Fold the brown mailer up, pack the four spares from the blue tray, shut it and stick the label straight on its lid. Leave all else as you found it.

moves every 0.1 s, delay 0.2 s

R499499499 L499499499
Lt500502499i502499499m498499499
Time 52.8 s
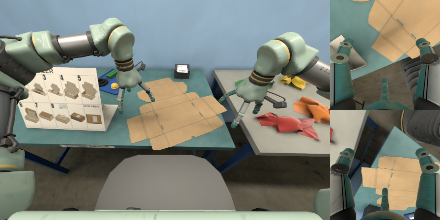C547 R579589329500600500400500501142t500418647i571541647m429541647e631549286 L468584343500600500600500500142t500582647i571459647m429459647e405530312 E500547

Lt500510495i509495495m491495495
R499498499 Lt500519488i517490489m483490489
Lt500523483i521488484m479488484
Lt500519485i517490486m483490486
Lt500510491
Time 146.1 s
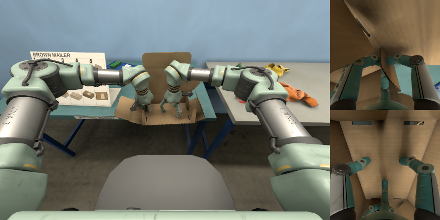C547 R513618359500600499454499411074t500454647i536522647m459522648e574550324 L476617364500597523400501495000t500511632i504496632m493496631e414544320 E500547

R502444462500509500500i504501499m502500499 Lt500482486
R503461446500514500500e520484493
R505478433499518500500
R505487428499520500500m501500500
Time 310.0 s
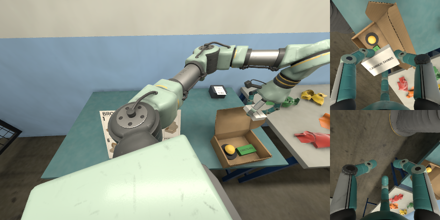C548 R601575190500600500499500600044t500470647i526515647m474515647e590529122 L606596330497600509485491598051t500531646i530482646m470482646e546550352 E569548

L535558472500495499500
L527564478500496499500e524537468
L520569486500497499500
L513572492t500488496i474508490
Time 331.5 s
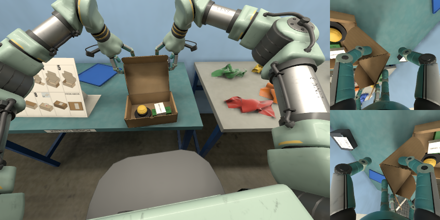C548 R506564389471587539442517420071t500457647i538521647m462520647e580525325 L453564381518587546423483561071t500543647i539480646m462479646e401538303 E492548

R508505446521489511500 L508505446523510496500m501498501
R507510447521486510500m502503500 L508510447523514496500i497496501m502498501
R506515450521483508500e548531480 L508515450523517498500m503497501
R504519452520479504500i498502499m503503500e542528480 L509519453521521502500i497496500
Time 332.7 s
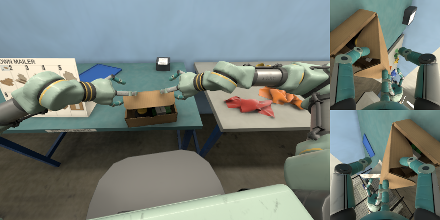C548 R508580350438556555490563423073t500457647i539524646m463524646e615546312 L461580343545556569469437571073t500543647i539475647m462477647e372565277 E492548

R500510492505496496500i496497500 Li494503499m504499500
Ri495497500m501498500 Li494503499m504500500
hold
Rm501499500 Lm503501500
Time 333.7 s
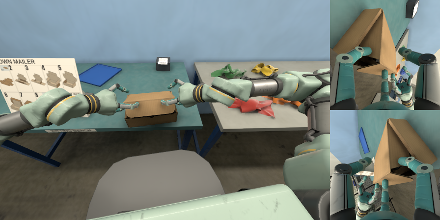C548 R509585347438556555499569428070t500457647i537521646m463522646e617547310 L461585340545556570478431569071t500543647i537479647m462477647e371567274 E492548

R525470517499512525500i502501500 L473471509507487476500i500499500m504502500
R524469517498515531500 L470471510508485470500i504498500
R513470512491515523500i503501500 L470482514500488477500
R500470506482513511500 L471493519490491488500m501501499
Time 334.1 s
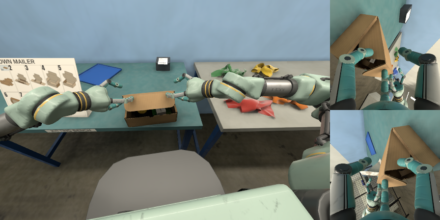C548 R516577352433545560480566428069t500457647i535521646m463521646e625552301 L454577343547545576460434564067t500543647i533480647m464478647e366570265 E492548

R487470502474511500500e475458525 L473502524480495498500m498500500
R480472499469510493500e465446532 L475507526475497503500i501500500m497500500
R477476497468510490500e456443533 L477510526473498505500i501500500
R475480496468511489500e450447532 L481511526473497506500m503500500
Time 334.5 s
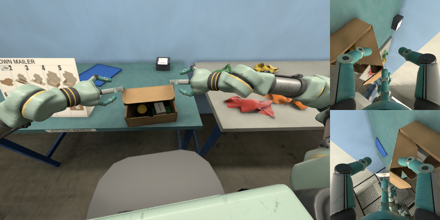C548 R516568355436547561461548422070t500457647i537522646m463521646e621545306 L445575349545546576445447565071t500543647i537478647m461479647e366567265 E492548

R472485495469512488500 L487512526473497506500m505500499
R470489496469513487500 L493513526473497507500m507501499
R468493496470515486500 L501515527473496507500m507501499
R467496497471516486500 L508517527473496508500m507502500
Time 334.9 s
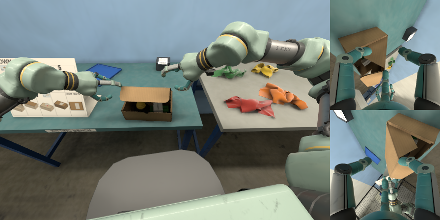C548 R509563354450573547455524414070t500457647i537522646m463521647e605529316 L440579357541569560446465576074t500543647i537478647m458477647e371561275 E492548

R466498496473517485500 L514517527473495508500m506502500
R466500497474517484500 L517518527473495509500
R466500496475518483500 L519518527474495510500
R466500497476518482500 L519519527474495510500m500500501
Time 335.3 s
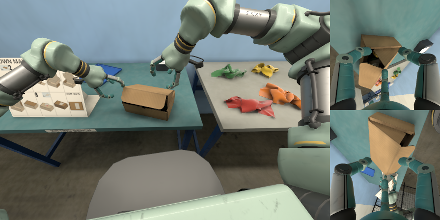C548 R500563352469591528443505418070t500457647i537522646m463521647e583518322 L441586365533586539445485582069t500543647i537478647m465479646e383554291 E492548

R466500497477519481500 L518519527475495510500m500499501
R468500497479518482500 L517518525476495510500m499499501
R476500497485513486500 L513512518483496508500
R486499497 Lm499500500
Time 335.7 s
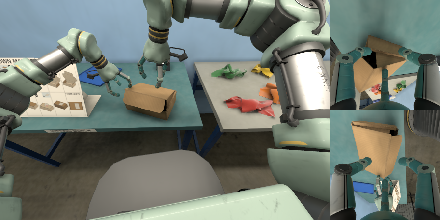C548 R490564351491599506428498431070t500457647i537522646m463521647e558512324 L447592373523596513441503581069t500543647i537478647m465479646e402547305 E492548

Lm498500500
hold
R500499499500501500500 Lm498499500
Lm498499500
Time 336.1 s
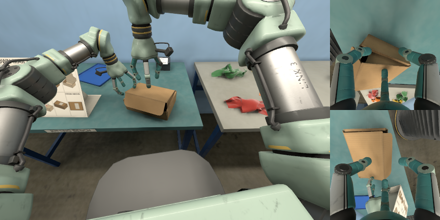C548 R485564350501600496422498438070t500457647i537522646m463521647e548511323 L449595376518598502439509579069t500543647i537478647m464479646e411544310 E492548

L501499499500500500500
L501499499
Lm499500501
hold
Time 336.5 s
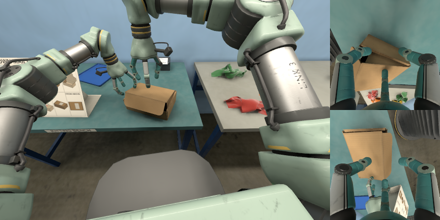C548 R485564350501600496421498438070t500457647i537522646m463521647e548511323 L449595376517598503439509579071t500543647i537478647m462478646e411544310 E492548

hold
hold
R502499499
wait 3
L500489500
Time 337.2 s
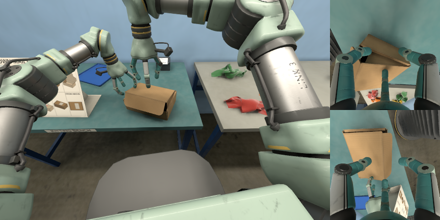C548 R485564350501600496421498438070t500457647i537522646m463521647e548511323 L449595376518598502439509579071t500543647i537478647m462478647e411544310 E492548

L499477502m500500499
L495460504
L492447504m501500499
L488438503m501500500
L487436500
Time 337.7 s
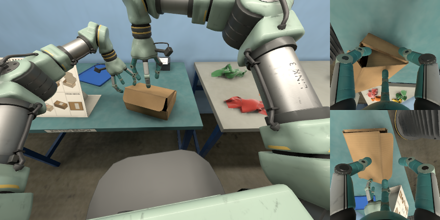C548 R485564350501600496421498438070t500457647i537522646m463521647e548511323 L448588377517598502439509579071t500543647i537478647m461478646e414538310 E492548

L490452498
L495471498
hold
hold
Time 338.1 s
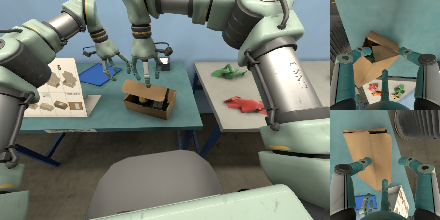C548 R485564350501600496421498438070t500457647i537522646m463521647e548511323 L444571378517598503439509579071t500543647i537478647m462478646e418528309 E492548

L500498498
hold
hold
B506504497
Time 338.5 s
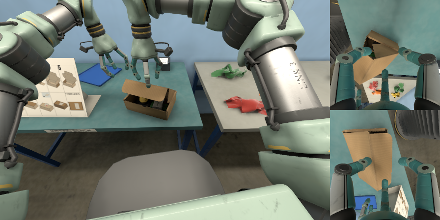C548 R485564350501600496421498438070t500457647i537522646m463521647e548511323 L444569378517598502439509579071t500543647i537478647m462478646e419527309 E492548

B516512492
B527520486
B535527482
B541531480
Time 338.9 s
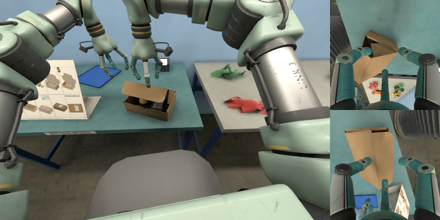C548 R485564351500600496421498438070t500457647i537522646m463521647e547512325 L443568379517599503439508579071t500543647i537478647m462478646e418527311 E492548

B544533479
B543531479
B538528481
B530522485
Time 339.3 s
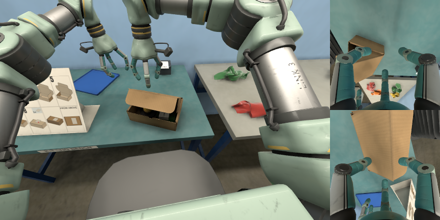C548 R485565351501600496421498438070t500457647i537522646m463521647e549511322 L444569378518598502439509578071t500543647i537478647m462478646e420527309 E492548

B520515490
B509507495
hold
hold
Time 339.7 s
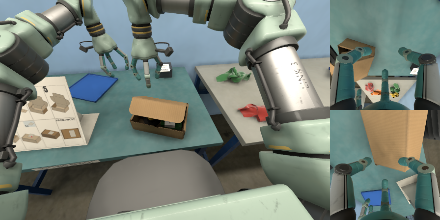C548 R486565350501600496421498438070t500457647i537522646m463521647e550511321 L445569377518598502439509579071t500543647i537478647m462478646e420527307 E492548

hold
hold
hold
hold
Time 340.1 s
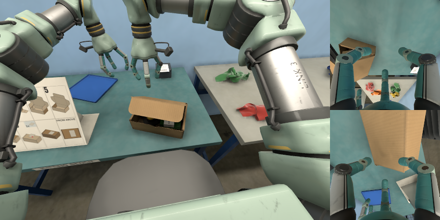C548 R485564351500600496421498438070t500457647i537522646m463521647e548511323 L444569378517598503439509579071t500543647i537478647m462478646e419527310 E492548

hold
hold
hold
hold
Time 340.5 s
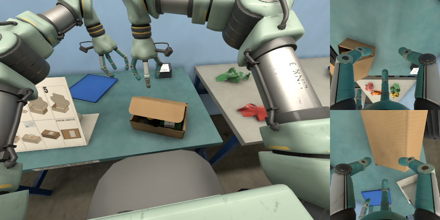C548 R485564350501600496421498438070t500457647i537522646m463521647e548511323 L444569378517598502439509579071t500543647i537478647m462478646e419527309 E492548

hold
R507498491501505500500 L520508496500507500500
R513497482501511500500 L539516493500514500500
R519496475502515500500 L556524491500519501500
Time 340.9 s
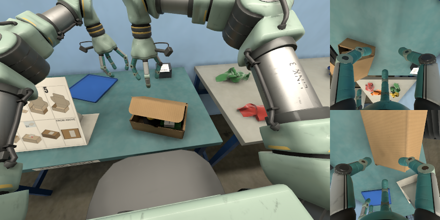C548 R485564350501600496421498439070t500457647i537522646m463521647e549511323 L445569378517598502440509579071t500543647i537478647m462478646e419527309 E492548

R521496473502518500500 L562527491500521501500
R522496473502518500500 L562531491500521500500
R521498473502518500500 L556536491500520499500
R519504475502517500500 L541546490500515499500
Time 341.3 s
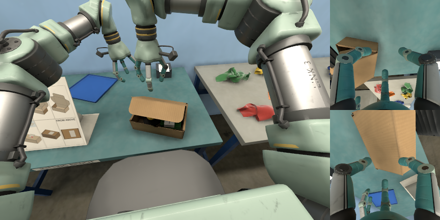C548 R491563343500600498411499454070t500457647i537522646m463521647e558510323 L462578376517599498458509590071t500543647i537478647m462478646e425532312 E492548

R516511477501514500500 L525554490500510499500
R510515484500510500500 L511556492
R505516490 L504553494
R502514495 L501547495501501500500
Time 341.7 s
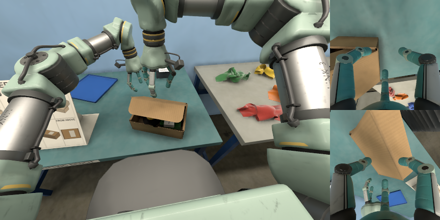C548 R496566336500600500405500469070t500457647i537522646m463521647e565511323 L472593374517599496470509595071t500543647i537478647m462478646e427541315 E492548

R501513498 L499541494
R501511499 L499530493
R500512497502500500500 L499520493
R498518489508500498500
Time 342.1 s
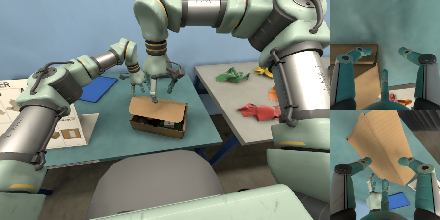C548 R497571335500600500404500470070t500457647i537522646m463521647e566514324 L473607372517599496471509595071t500543647i537478647m462478646e425550315 E492548

R496526480516500497500
R495532477523500495500
R496533480527500494500
R497531488529500494500i500500501
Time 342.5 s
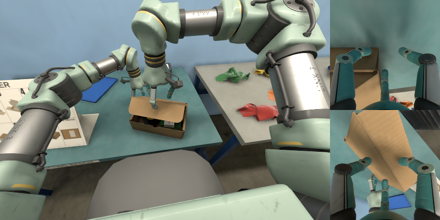C548 R496578331503599513404507471070t500457647i537522646m463521647e564515325 L472610371517599496471508595071t500543647i537478647m462478646e423552314 E492548

R499528495529499494500 L500499498
R500525499526499495500i500500501
R500522500523500495500
R500520499519500496500i498499500
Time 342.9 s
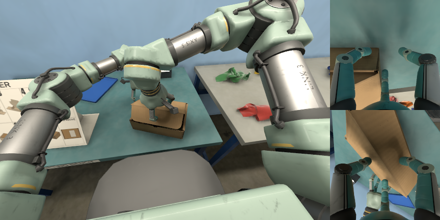C548 R495587330510590542406521475072t500457647i539522647m463521647e554513324 L472610371517599496471508595071t500543647i537478647m462478646e423552315 E492548

R500518497513500497500 L500499499
R499511493496500501500
R499504489478500505500i497499500
R498501486462500509500 Lm501499500
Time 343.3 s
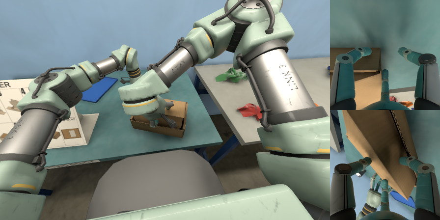C548 R495593329512583554406528479071t500457647i539522647m462521647e545514324 L472610372517599496471508595071t500543647i537478647m462479646e424552315 E492548

R498503485456500510500m501502500 L501499499500500500500
R498509486461500509500t500500499i501500500m502502500 Lm501499500
R498515489471499507500m503502500
R498520492482499505500
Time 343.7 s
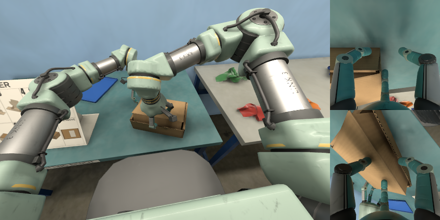C548 R494595324505598517404509472071t500457647i537521647m460521647e558524329 L472610371517599496471508595071t500543647i537478647m462478647e423552314 E492548

R499521494m503502500
R499516496m503501500 L500498498
hold
hold
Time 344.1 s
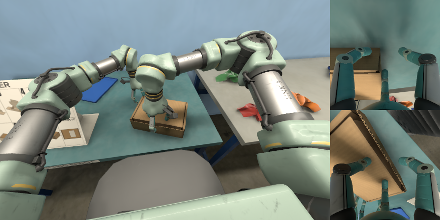C548 R493601322500600502404501470071t500457646i538521647m462522646e562533331 L472610371517598496471509595071t500543647i537478647m462478647e423552314 E492548

Rt500500501
R501503498499500499500
hold
R501500499t500504501i496498500m504499501 L499496499
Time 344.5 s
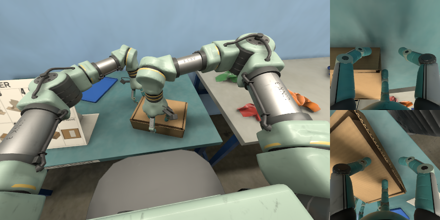C548 R493601323500600503404501470071t500456646i538521647m462522646e562533331 L472610371517599496471508595071t500543647i537478647m462478647e423552315 E492548

R501482502500497500500t500512500i489494500m510494501 L494479502
R502463507502493500500t500512500 L487460505
R502455519507485500500t500506500i495498500m509494500 L478446504
R504461529511477499500t500504500i496498500 L472443498501502501500
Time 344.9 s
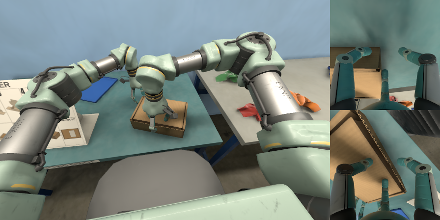C548 R494597323500600503405501468054t500466647i530517647m469518647e562530330 L471606372517599496471509595071t500543647i537478647m463478647e423549314 E492548

R505476538514471498500t500511497i487493496m513493496 L470451487502510503500
R505488542515468496500t500502500i498499500m501499500 L472462478504519506500
R505496544516467495500m499501500 L478475472505526508500e475481488
R505499544516467493500 L485484470505530509500
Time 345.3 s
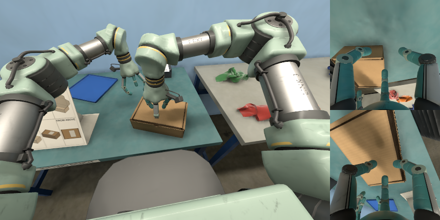C548 R495588334499599515417508444034t500474645i521513645m479512645e565521327 L462590370514599497479506598071t500543647i537478647m463478647e418538312 E492548

R506500544517467492500 L490490470504531510500
R506500544517468491500 L494493471503530510500
R506501544517468490500 L496496479502522507500
R506501544517469489500 L498497487501513504500
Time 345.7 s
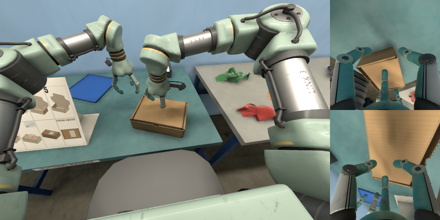C548 R496588349498595532443525422044t500470647i526515647m474515646e566519326 L458586362503600500511500599071t500543647i537478647m463478647e411533308 E492548

R506502544517469487500
R505502544517470486500
R505502544517471484500e497498499
R505502544517472483500e496499500
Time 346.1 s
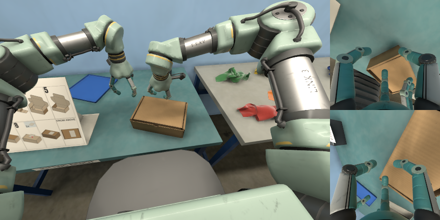C548 R498589363497588547475545414045t500470647i526515647m474515646e567518326 L457586359500600500522500598071t500543647i537478647m463478647e409532307 E492548

R506502544518472482500e495501501
R506503544518473481500e495504502
R506503544518474480500e493505503 L501499499
R505504543517475479500
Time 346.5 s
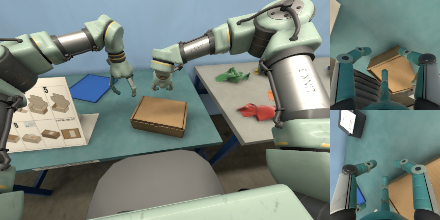C548 R500590378496579562511562422045t500470647i526515647m474515646e566517326 L457586359500600500522500598071t500543647i537478647m463478647e409532307 E492548

R505504543517476478500
R505504543518477477500
R506504544518478476500
R505504544518479475500
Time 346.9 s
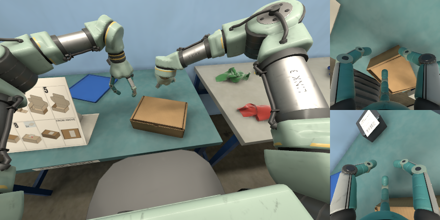C548 R501591392495567574545568442045t500470647i526515647m474515646e563519326 L457586359500600500522500598071t500543647i537478647m463478647e409532307 E492548

R505505545518480474500
R505506545518481474500
R504510546517483475500
R504513546515486478500e486537511
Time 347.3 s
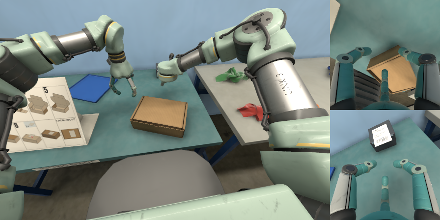C548 R503593407494554584573560467045t500470647i526515647m474515646e559523328 L457586359500600500522500598071t500543647i537478647m463478647e409532307 E492548

R503518540511491484500
R502519533507495490500
R501514521504497495500
hold
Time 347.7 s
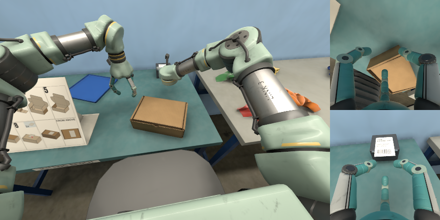C548 R504598421493544590587547484045t500470647i526515647m474515646e555533331 L457586359500600500522500598071t500543647i537478647m463478647e409532306 E492548

hold
hold
hold
hold
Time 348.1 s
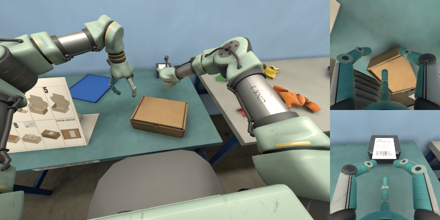C548 R504600424493542590588545486045t500470647i526515647m474515646e554537332 L457586358500600500522500598071t500543647i537478647m463478647e409532306 E492548

R500502510
R498506521
R497508530
R497508532
R497505529
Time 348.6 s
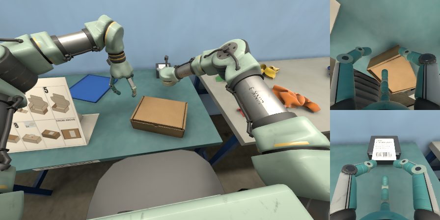C548 R503601428493542590588545486045t500470647i526515647m474515646e551541332 L457586359500600500522500598071t500543647i537478647m463478647e409532307 E492548

R498502523
R499500514
hold
hold
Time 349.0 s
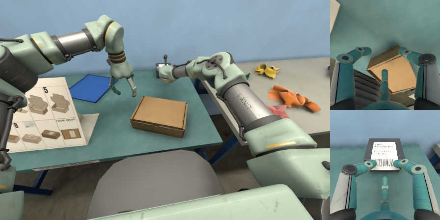C548 R502603437493542590588545486045t500470647i526515647m474515646e546548332 L457586358500600500522500598071t500543647i537478647m463478647e409532306 E492548

hold
hold
hold
hold
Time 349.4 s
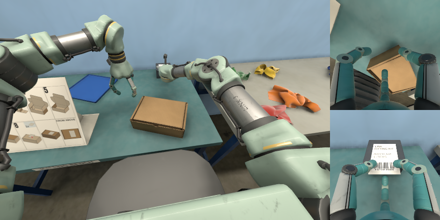C548 R502603438493542590588545486045t500470647i526515647m474515646e545549332 L457586358500600500522500598071t500543647i537478647m463478647e409532306 E492548

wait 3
Rt500506500i496497500m504498500
hold
Rt500506500i496497500m504498500
Rt500506500i495497500m504497500
Rt500506500i495498500m504497500
Rt500506500i495498500m504497500
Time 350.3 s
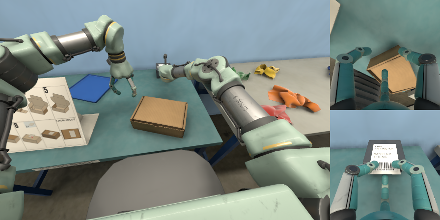C548 R502603438493542590588545486035t500476647i522513647m478513646e545549332 L457586358500600500522500598071t500543647i537478647m463478647e409532306 E492548

Rt500506500i495497500m504498500
Rt500506500i495497500m504498500
Rt500506500i495497500m504498500
Rt500506500i495497500m504498500
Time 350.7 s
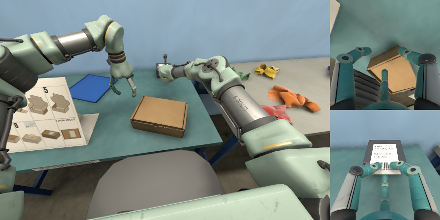C548 R502603438493542590588545486022t500484647i517510647m482510646e545549332 L457586358500600500522500598071t500543647i537478647m463478647e409532306 E492548

Rt500506500i495497500m504498500
Rt500506500i495497500m504498500
Rt500506499i495497499m504497500
Rt500505499i495497499m504497500
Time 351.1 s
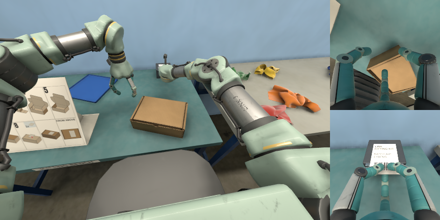C548 R502603438493542590588545486010t500490647i511506647m487508647e545549332 L457586358500600500522500598071t500543647i537478647m463478647e409532306 E492548

Ri495497500m504497500
Ri495497500m505497500
Rt500504498i497499498m503498498
Rt500508496i492496495m509495495
